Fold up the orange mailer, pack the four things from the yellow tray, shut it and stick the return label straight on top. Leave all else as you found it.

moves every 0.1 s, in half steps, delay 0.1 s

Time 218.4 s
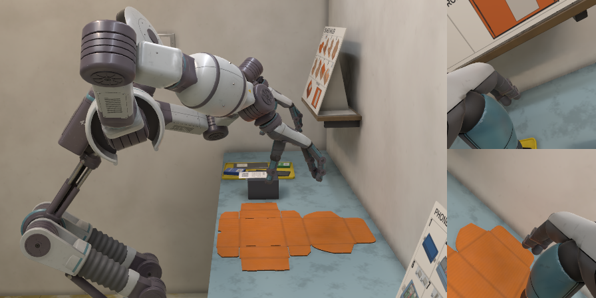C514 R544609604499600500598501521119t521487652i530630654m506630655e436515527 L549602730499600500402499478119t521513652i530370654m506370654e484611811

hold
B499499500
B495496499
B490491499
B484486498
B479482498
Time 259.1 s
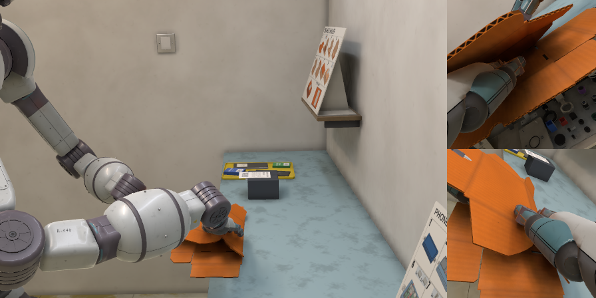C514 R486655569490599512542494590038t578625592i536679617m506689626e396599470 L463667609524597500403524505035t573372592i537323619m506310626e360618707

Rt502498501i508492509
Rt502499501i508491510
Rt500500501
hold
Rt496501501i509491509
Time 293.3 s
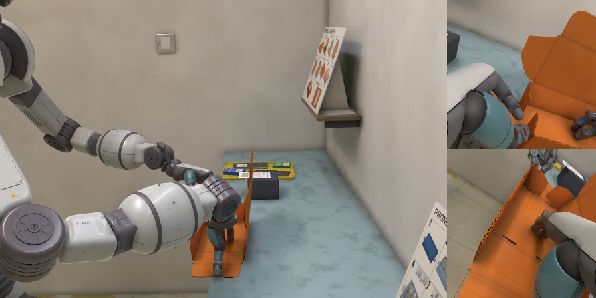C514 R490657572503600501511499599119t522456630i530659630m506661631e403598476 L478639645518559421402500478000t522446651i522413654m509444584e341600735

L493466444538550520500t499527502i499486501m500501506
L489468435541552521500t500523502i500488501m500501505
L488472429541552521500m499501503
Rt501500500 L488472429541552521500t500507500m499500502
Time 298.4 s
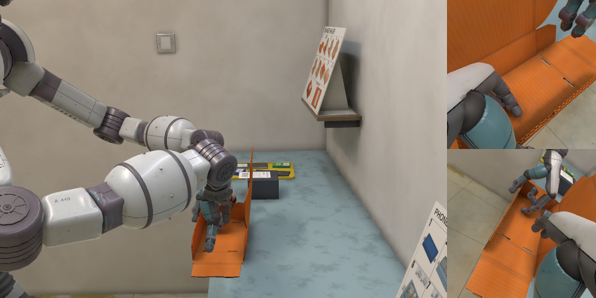C514 R487633553500600494512506599119t521456630i530659630m506660631e401584461 L480649620456587477415468541033t522480653i522406654m508446593e394590715

Rt501507508i497492510m500476508 Li496477499
Rt501516515i494483516m500427501
Rt500523517i493476517m502408476 Li496477499
Rt501521513i495478513m503428459 Li496476499
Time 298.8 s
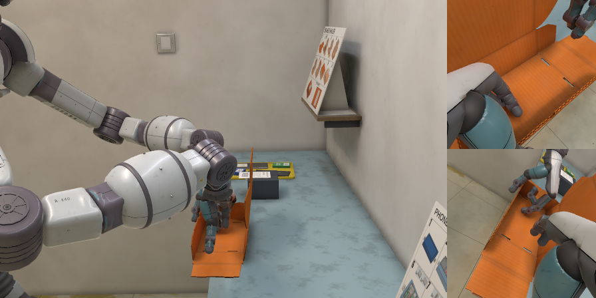C514 R487633553500600494512506599119t522463638i527652640m505626640e401584461 L480648620456587477415467541034t521481653i522406654m508446593e394590715

Rt504514507i498485507m503469466
Rt500508503i500493503 Lt500499500i496475499
Ri500498501m500498492
Rm500498495
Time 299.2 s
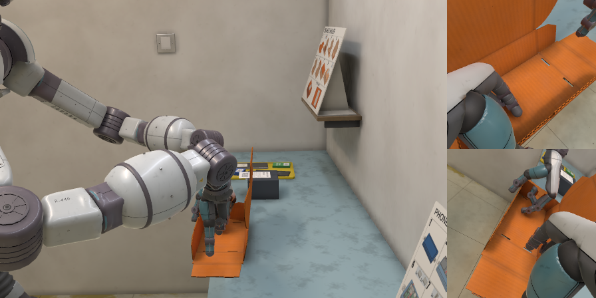C514 R487633553500600494512506599087t524485651i522629653m508556598e401584461 L480648620456587477415467541035t521481653i522406654m508446593e394590715

Rt499500500 L501522502i496474499
L501520502
R512504499505512504500t500509502i500497501
R526504499516532509500t500512502i500494502 Li496474498
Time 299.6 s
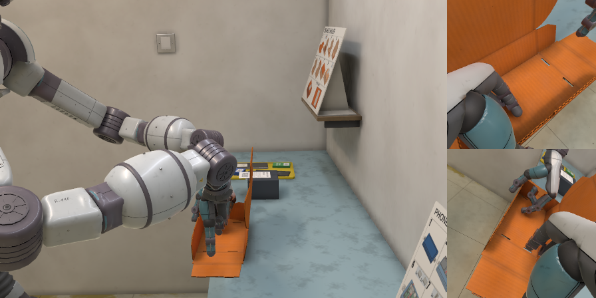C514 R487633553500600494512506599085t522486652i522630653m508554593e401584461 L480648620456587477415467541034t521480653i521405655m508446593e394590715

R538506499523546513500t500514501i500491502 L503520501i496474498
R541506496526552516500t500511500i500490501
R541506496526554516500t500510500i500490500 L502518499i496474498
R539506497527554515500t499509500i499490500e474516494 Li496474498
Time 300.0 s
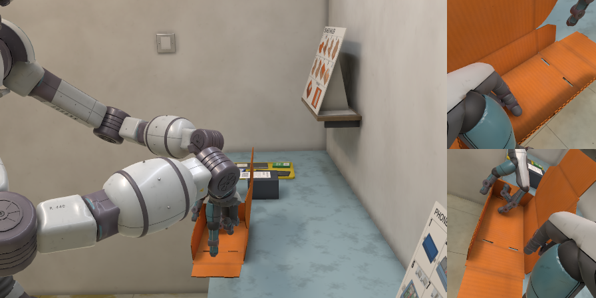C514 R493633553492599509539495592064t522502654i522619655m508554593e398587461 L480648620456587477415467541035t521480653i521404655m508446593e394590715

R538506499526554514500t500510500i500490500
R538506496526554514500t500511500i500490500
R537508497527554515500t500509500i500491500
R537508497527554515500t500502500i500491500 Li497476497
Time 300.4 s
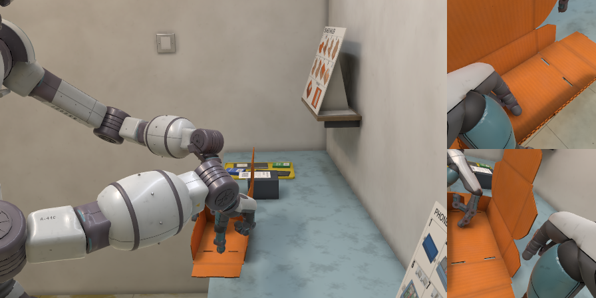C514 R500633554489595530571486569045t521514654i522606655m508554593e393591460 L480648620456587477415467541036t521480653i521403655m508446593e394590715

R537508497525554515500t500501500i500497500
R536508500525554515500t500502500i500496500
R536506500526554514500i500496499m500500499 L500518500t500499500i499487500
R534508501526554514500t500499500i500499500m500500499 Lt500495500i500501501m500500499
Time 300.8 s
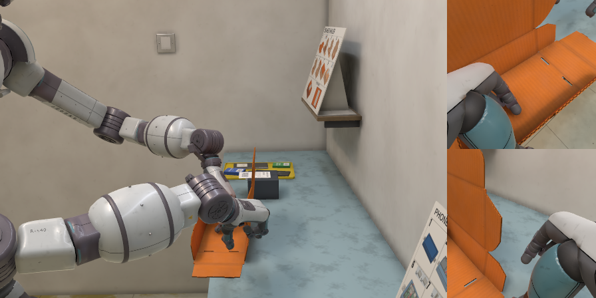C514 R507633554494586551593487535038t521518654i522598655m508554593e388596461 L480648620456587477415467541036t521480653i521401654m508446593e394590715

R538514503525554515500t500502500i500498500 Lt500492499i501507500m500501496
R544522509525554515500t500501500i499500500m500500501 Li501507500
R551536514521546513500 L496518501i500505500m500500496
R557556524512528507500 L496516501t500498500m501500496
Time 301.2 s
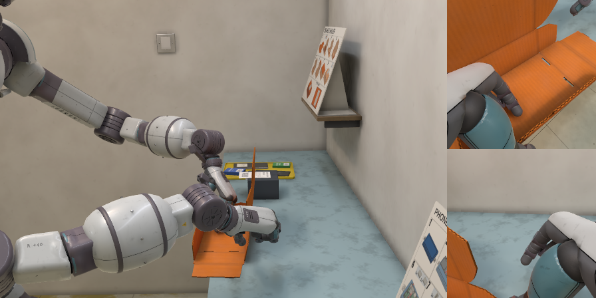C514 R515635555507575566600495496034t521520654i522596655m508554592e383606469 L481649620456587477415467540028t522475653i522407654m508447589e394590715

R550554524504512502500 L496518501m501500496
R527534515 Lm500499498
L494520502t500499500i499499500m500499501
Li499497500m500499503
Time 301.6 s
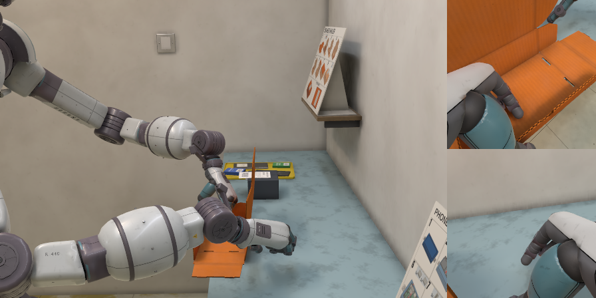C514 R524644559512571569599499484034t521520654i521596655m508554593e386612480 L481649619456587477415467541025t522474653i523411654m509446585e394590715

L492520503t500500501m500500503
L492520503i499497501m500500503
hold
L492522503m500500502
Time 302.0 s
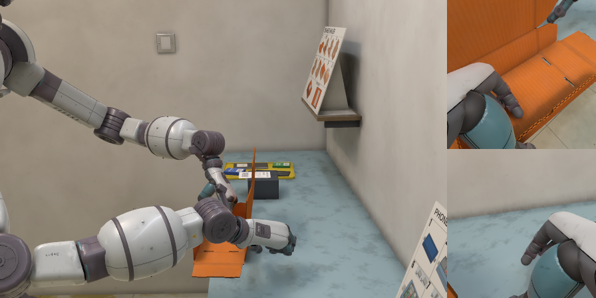C514 R524644559513572569599499483034t521520654i521596655m508554593e386613480 L481649619456587476415468541027t522475654i523410653m509446588e394590715

hold
Li498496501
Lm500500501
hold
R501502504
R490504524501502502500
R473506542507504503500 Lt499500500
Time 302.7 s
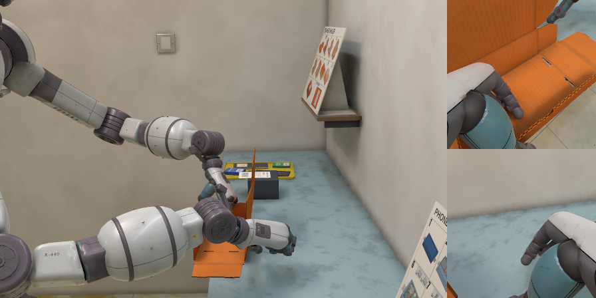C514 R524644559513572569599499483034t521520654i521596655m508554593e386613481 L481649619456587476414468541027t522475654i523411654m509446591e394590715

R454506536513510501500
R441504516519516497500 Lm500500501
R435506511523522494500
R437506518524524493500t500499500
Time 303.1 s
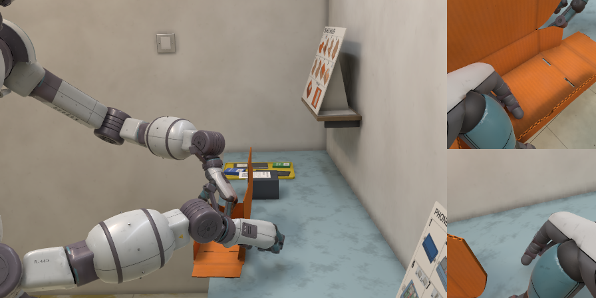C514 R516644565517566573597500477034t521521654i521596655m508554593e376619484 L481649619456587476414468541027t522476654i523411654m509446591e394590715

R449506532525526490500
R459506542525526490500t500498500
R474506554522524490500t501497500
R489506558519520492500
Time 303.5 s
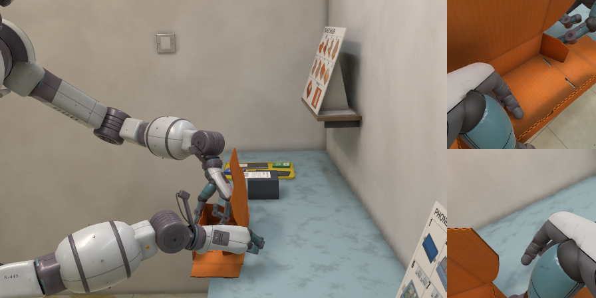C514 R505644570534552579592500460033t521522653i521596655m508554593e356632499 L481649619456587476414468541027t521476654i523411654m509446592e394590715

R502508559511514495500e472528601
R508508550505508497500t501498500e497514560
R510506532
hold
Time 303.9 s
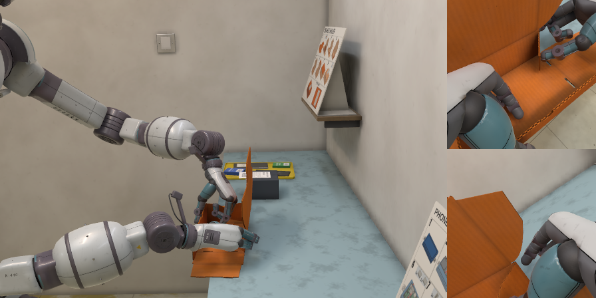C514 R505645581544543579587500451036t521519653i521596655m508554593e349638518 L481649619456587476414468541027t521476654i523411654m509446592e394590715

hold
hold
R502502503t500504500i501496500e504498492
R503504508t500505500i501495500e507496486
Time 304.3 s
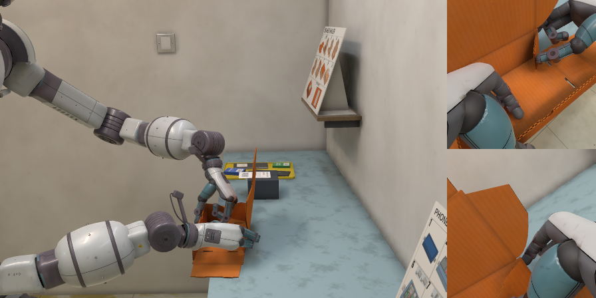C514 R505645582545543579587500451036t522518653i521596655m508554593e350638520 L481649619456587476414468541027t521476654i523411654m509446592e394590715

R504504509t500505500i501495500
R501506509501498502500t499505500i500495500e507496488
R503504508t499504500i500495500e508498490
R504504507t499504500i500495500e505498497
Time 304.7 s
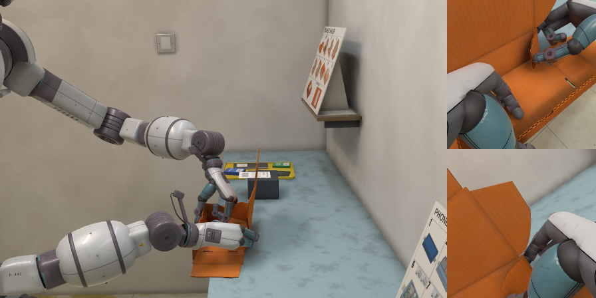C514 R505646584544543579587500451028t522524653i522590655m508554593e351637517 L481649619456587476414468541027t521476654i523411654m509446592e394590715

R504504509t500504500i501495500e503500505
R504502509t500505500i501495500
R504504509t500499500i500495500
R504504509t500501500i500499500
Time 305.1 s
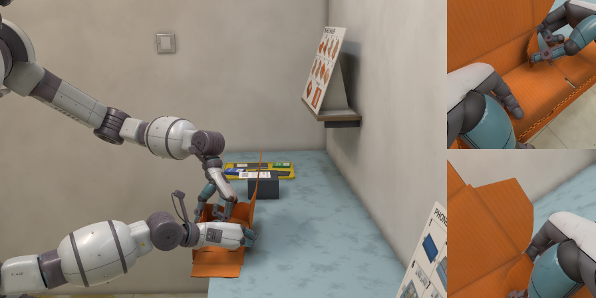C514 R506646585544543579587501451020t521528653i523584655m508554593e352637517 L481649619456587476414468541027t521476654i523412654m509446592e394590715

R502502511t500505499i500495499m500500498
R502502511500498500500t501509498i501494498m500499496
R504502509t501507499i501494499
R504504507m500500496
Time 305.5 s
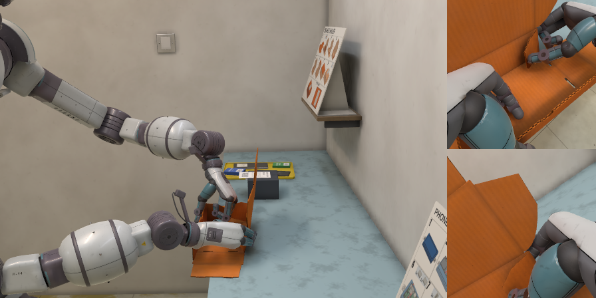C514 R506646587543542579588501452014t521532653i523580654m508554591e352637518 L481649619456587476414468541027t521476654i523412654m509446592e394590715

R502504506i500497500m500500496
Rt500503500i500496500m500500496
R501502502t500503499i500496499m500500496
Rt500504499i500496499m500500496
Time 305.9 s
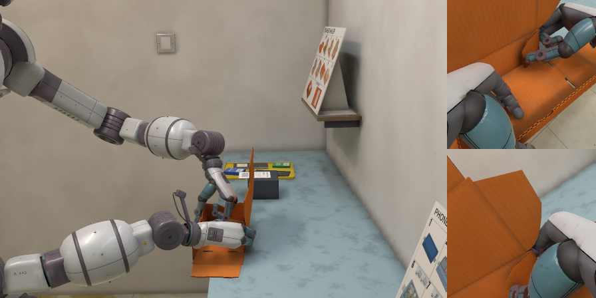C514 R506646588543542580588501452008t522536652i524577654m509554586e353637519 L481649619456587476414468541027t521476654i523412654m509446592e394590715

Rt500504499i500496499m500500496
Rt500502500i500498500m500500497
Ri500498500m500501498
hold
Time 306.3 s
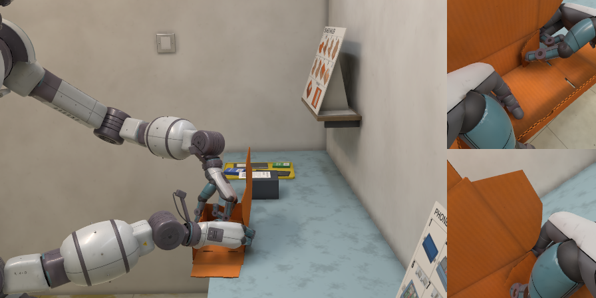C514 R506646588543542580588501452005t522539652i524574654m509554581e353637519 L481649619456587476414468541027t521476654i523412654m509446592e394590715

R500500493i500499500
R499498484t500500499i500500499m500499501
R498498475t500499500i500501500
R496498473
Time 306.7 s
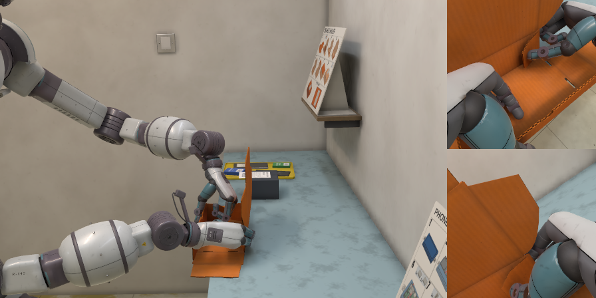C514 R506646586543542580588501452006t522539652i524575654m509554581e352637517 L481649619456587476414468541027t521476654i523412654m509446592e394590715

R496498473t500499500i500501500
R496496476t500498500i500502500
R495496472498500501500t500493500i499507499m500500502
R497498463497498502500t500487501i498513500m500501505
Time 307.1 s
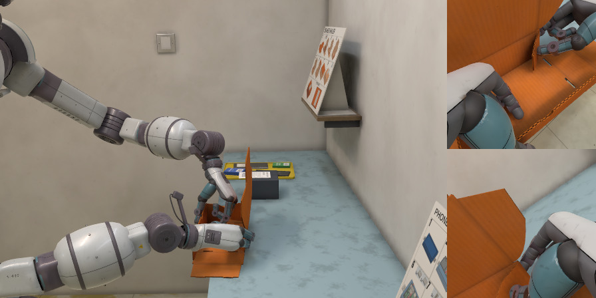C514 R505645580543542580588501452010t521536652i524579654m509554581e351636512 L481649619456587476414468541027t521476654i523412654m509446592e394590715

R495494450495494503500t500483501i497517500m500500504
R492486435493492504500i498512501m500500508
R476476429493494504500t500494500m500500507
R457468433493498504500t501500500i500501500
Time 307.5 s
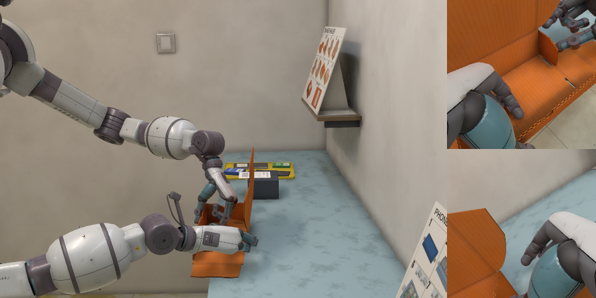C514 R503643569539547579589501455035t521519653i521596655m509553589e351632500 L481649619456587476414468541027t521476654i523412654m509446592e394590715

R431468455492502506500t500501500e438484455
R411472483489506505500e418500490
R401480500489508505500
R398484506489508505500m500500501
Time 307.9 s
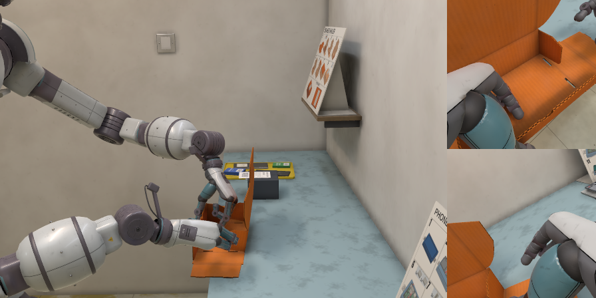C514 R487637561540553575588501453035t521519653i521596654m509554592e340629490 L481649619456587476414468541027t521476654i523412654m509446592e394590715

R400486517492506506500
R401492529
R404500536e406494530
R404506541498500501500e405488531
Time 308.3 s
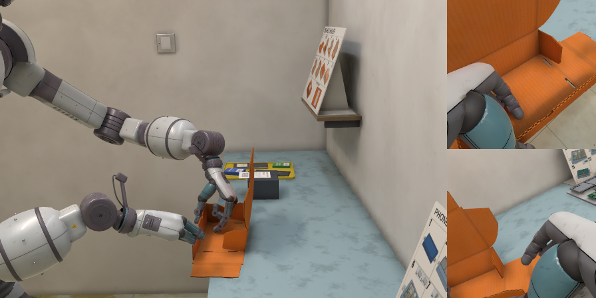C514 R466634565541558571586501449035t521519653i521596654m509554593e320630497 L481649619456587476414468541027t521476654i523412654m509446592e394590715

R426530533
R454564521
R481566511
R496534505
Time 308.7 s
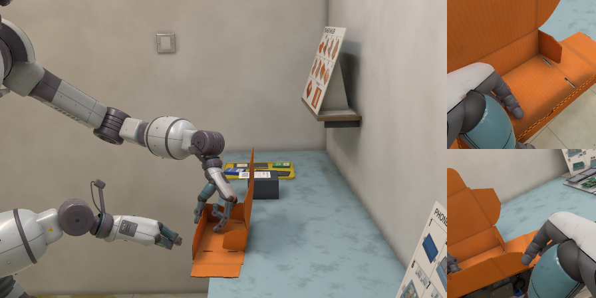C514 R453642571541558570586501449035t521519653i521596654m509554593e303628503 L481649620456587476414468541027t521476654i523411654m509446592e394590715

R503508501
hold
hold
hold
hold
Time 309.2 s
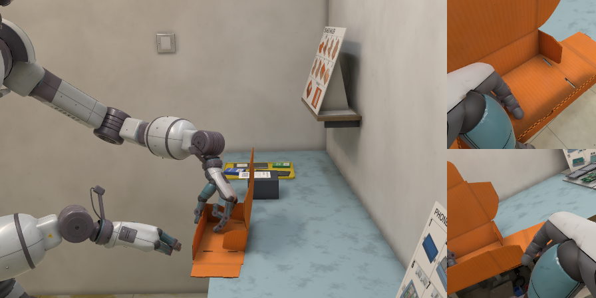C514 R452644571541558571586501449035t521519653i521596654m509554593e301627504 L481649619456587476414468541027t521476654i523412654m509446592e394590715

R503500501
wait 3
R516506520
R535510537502500499500
R553510532502498499500
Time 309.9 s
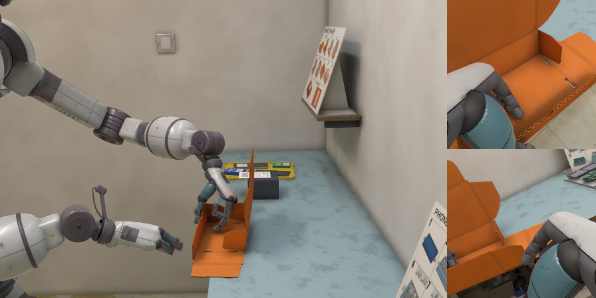C514 R454644573541558571586501449035t521519653i521596654m509554593e302628505 L481649619456587476414468541027t521476654i523411654m509446592e394590715

R563508515500496500500
R566506508500492500500e581512477
R563506518500490500500e585510472
R552504535500490500500e576510487 Lt500497500i499497501
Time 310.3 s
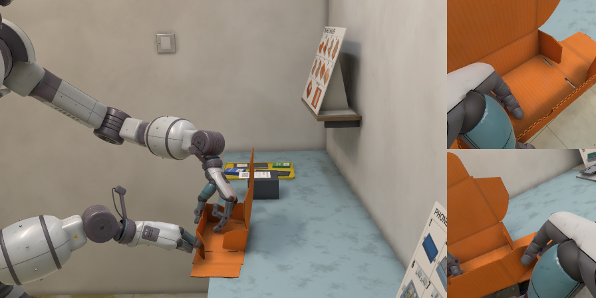C514 R466646577538557573588501453034t521519653i521594654m509554593e315632507 L481649619456587476414468541027t521476654i523412654m509446592e394590715

R539500551498492501500i500502500e560512510
R520498559498494501500i500502500e536514531
R507500556e515514543
R500502536i500501501e501510530 Lt500498499
